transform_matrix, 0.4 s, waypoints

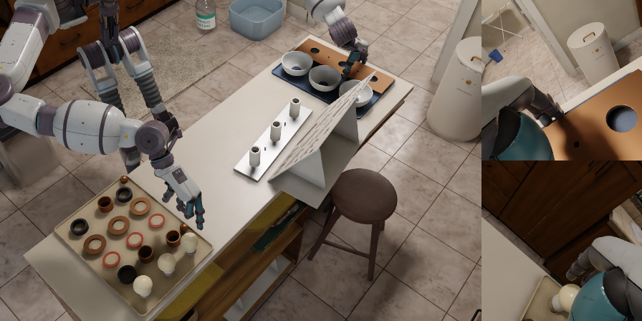R 857 -239 107, 4 -21 -98, 98 21 -1, 85, tips 21 -14 152, 22 129 153, 8 54 93. L 642 712 35, 0 0 -100, 23 -97 0, 108, tips 22 5 153, 33 -124 156, 9 -123 155. Camera 1558 -551 1267, -50 38 -78, 60 80 0
right matrix: -0.202 0.979 0.039 0.857 0.955 0.206 -0.213 -0.239 -0.217 -0.006 -0.976 0.107; gripper: 0.085; thumb: 0.021 -0.014 0.152; index: 0.022 0.129 0.153; middle: 0.008 0.054 0.093
left matrix: 0.974 0.227 0.002 0.642 0.227 -0.974 0.000 0.712 0.002 0.000 -1.000 0.035; gripper: 0.108; thumb: 0.022 0.005 0.153; index: 0.033 -0.124 0.156; middle: 0.009 -0.123 0.155

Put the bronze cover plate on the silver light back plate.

right middle: 0.009 0.054 0.093
left matrix: 0.974 0.229 0.002 0.638 0.229 -0.974 -0.002 0.725 0.002 0.003 -1.000 0.035; gripper: 0.093; thumb: 0.022 0.002 0.153; index: 0.033 -0.123 0.155; middle: 0.009 -0.121 0.155
